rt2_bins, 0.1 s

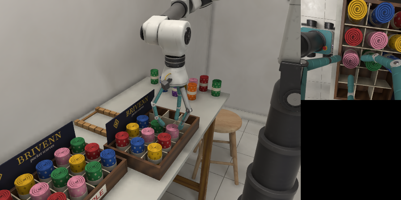R 323 36 100, 0 0 -100, 93 -37 0, 54, tips 0 -33 199, 29 17 200, -29 16 200. Base. Camera 28 640 531, 48 -75 -46, -85 -53 -2

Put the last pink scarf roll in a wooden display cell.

0 132 111 132 129 130 128 177 128 128 128 128 128 128 128 128 128 128 128 128
